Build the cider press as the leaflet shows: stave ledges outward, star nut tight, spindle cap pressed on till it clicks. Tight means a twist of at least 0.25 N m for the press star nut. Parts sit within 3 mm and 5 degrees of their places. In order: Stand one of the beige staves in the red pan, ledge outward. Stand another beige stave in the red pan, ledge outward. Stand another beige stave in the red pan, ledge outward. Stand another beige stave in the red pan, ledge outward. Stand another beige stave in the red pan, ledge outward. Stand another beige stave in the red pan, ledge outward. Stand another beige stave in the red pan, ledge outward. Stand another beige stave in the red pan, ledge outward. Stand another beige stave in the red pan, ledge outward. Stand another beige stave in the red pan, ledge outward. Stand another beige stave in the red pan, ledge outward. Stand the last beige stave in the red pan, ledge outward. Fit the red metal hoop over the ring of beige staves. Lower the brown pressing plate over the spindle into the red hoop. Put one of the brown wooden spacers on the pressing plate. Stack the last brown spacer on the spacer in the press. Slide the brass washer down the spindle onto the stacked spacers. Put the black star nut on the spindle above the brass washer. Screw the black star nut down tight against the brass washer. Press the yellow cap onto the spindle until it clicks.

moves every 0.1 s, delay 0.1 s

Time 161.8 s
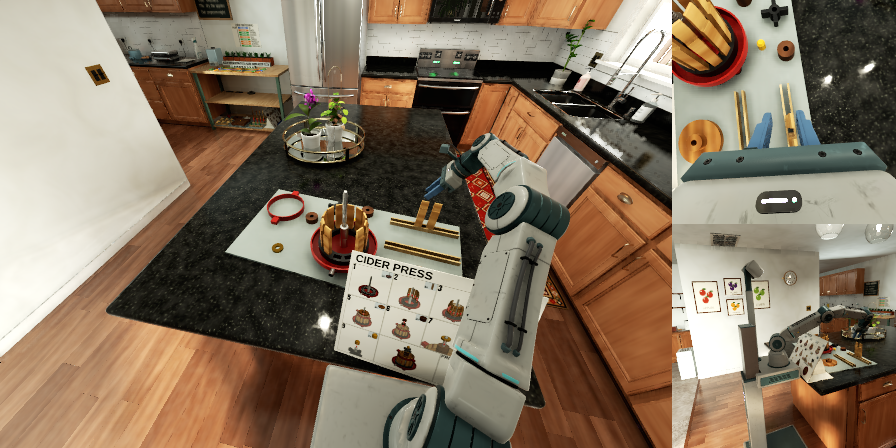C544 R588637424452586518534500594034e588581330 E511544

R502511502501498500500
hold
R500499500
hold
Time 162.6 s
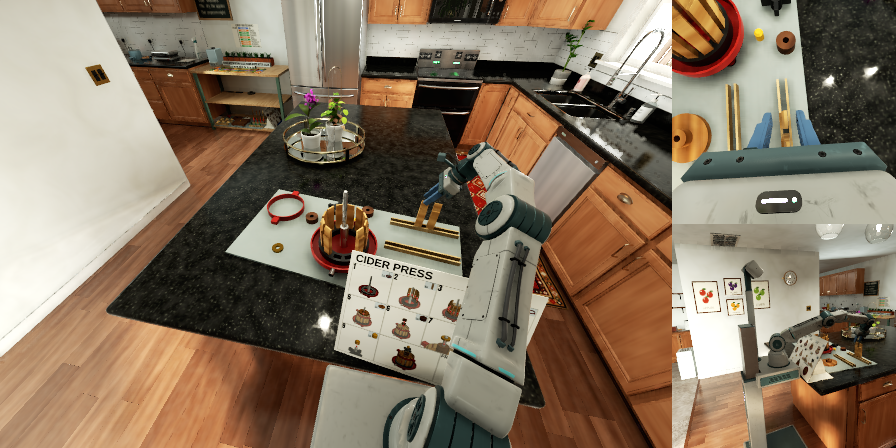C544 R588644425452586518533499595034e589585332 E511544

R500512500
R500509500
R500506500
R500504500
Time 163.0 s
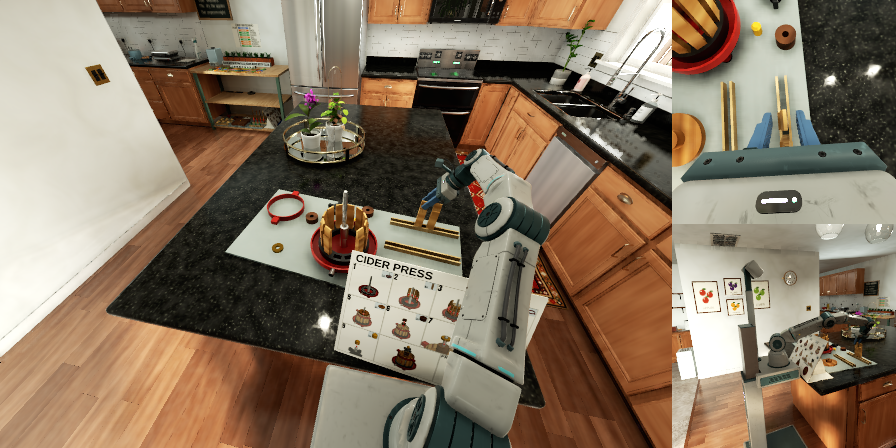C544 R588648425452586518533499595034e590586332 E511544

hold
hold
R500500500500500499466
hold
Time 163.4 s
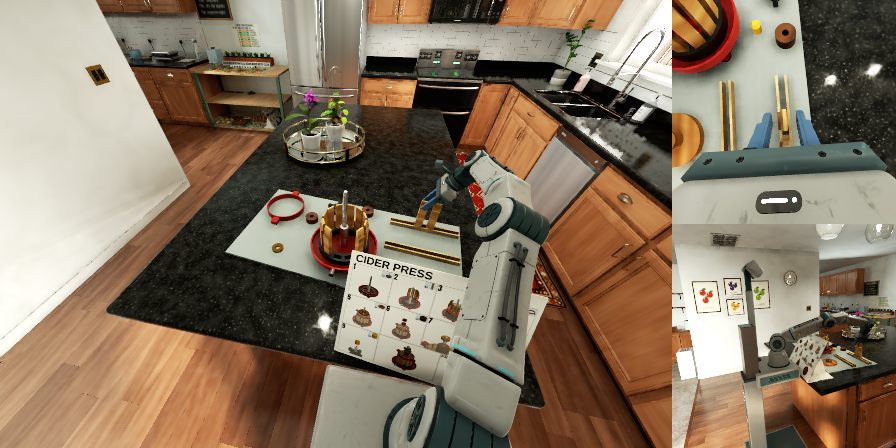C544 R588649425452586518533499595032e590586332 E511544

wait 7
R500501500
hold
hold
R500490501
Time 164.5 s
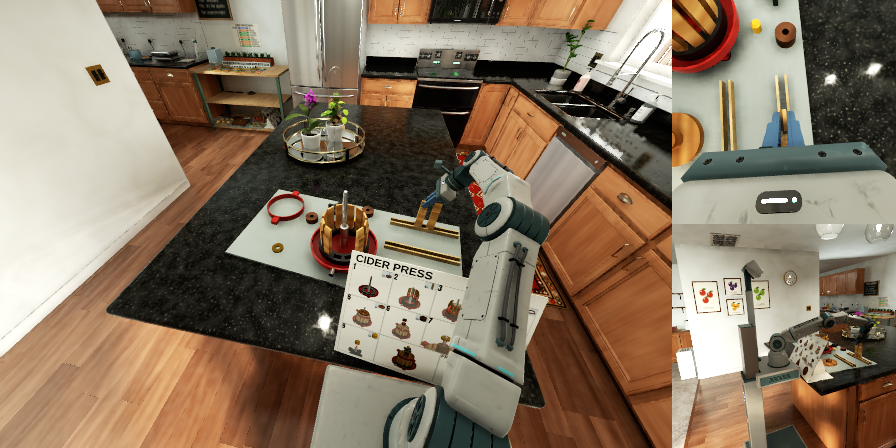C544 R588649425453586518533499595008e590586332 E511544

R500480500
R497476497
R493479492501499500500
R484480481500498501500
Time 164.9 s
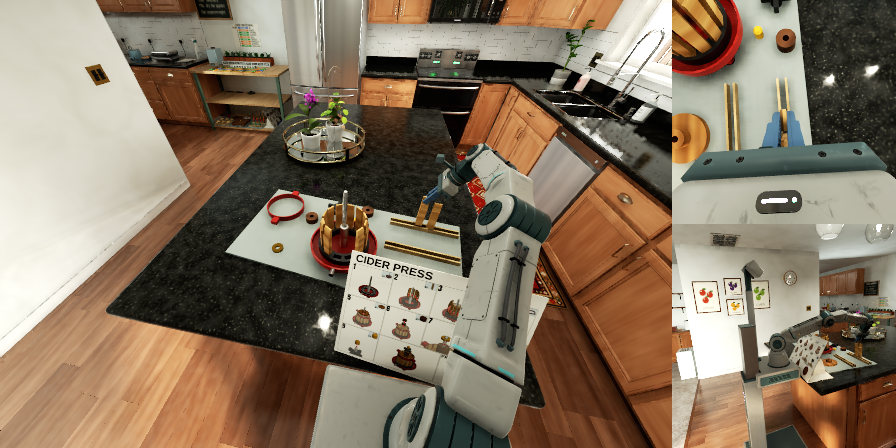C544 R587641424453586518532499595008e589581330 E511544

R474481469500497500500
R465483458500495500500
R459486453499494500500
R456489452499492500500
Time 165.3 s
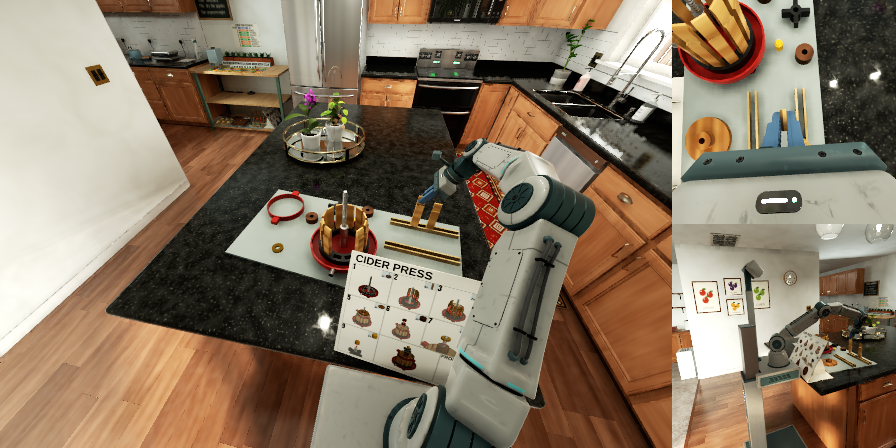C544 R575634410451586515527498596008e586559316 E511544

R455491453500491500500
R454493453500490500500
R454494454499490500500
R452496456499489500500
